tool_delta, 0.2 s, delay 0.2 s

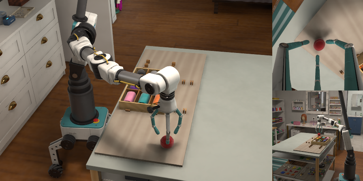R 85 1074 1238, 0 100 0, 0 0 100, 71, tips 0 -42 199, 37 21 199, -37 21 199. Base. Camera 1158, -2 56 83, 100 4 0

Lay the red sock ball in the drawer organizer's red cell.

R499510523500500499487t500508500i491495499m510495499 B500500500
